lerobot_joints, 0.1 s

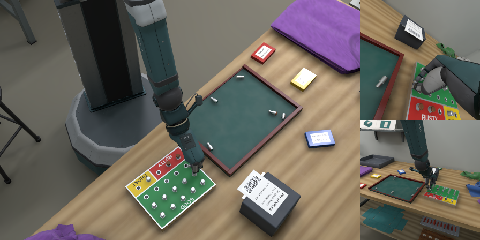R joints -6 77 82 -16 6, 670 87 38, 0 6 -100, 100 3 0, 2, tips 15 33 124, 16 57 126, 6 43 74. Torso joints 840. Camera 1164 -145 1133, -50 19 -84, 38 93 -1
{"j1.pos": -6.4, "j2.pos": 77.0, "j3.pos": 82.2, "j4.pos": -16.4, "j5.pos": 6.0, "grip.pos": 2, "thumb_x.pos": 14.9, "thumb_y.pos": 33.4, "thumb_z.pos": 124.2, "index_x.pos": 15.9, "index_y.pos": 57.1, "index_z.pos": 125.6, "middle_x.pos": 6.4, "middle_y.pos": 43.5, "middle_z.pos": 73.7, "t1.pos": 839.6}

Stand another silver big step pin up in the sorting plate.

{"j1.pos": -7.3, "j2.pos": 76.8, "j3.pos": 82.8, "j4.pos": -17.5, "j5.pos": -11.6, "grip.pos": 0, "thumb_x.pos": 15.0, "thumb_y.pos": 34.3, "thumb_z.pos": 123.7, "index_x.pos": 15.7, "index_y.pos": 56.3, "index_z.pos": 125.1, "middle_x.pos": 6.3, "middle_y.pos": 43.4, "middle_z.pos": 73.5, "t1.pos": 839.6}
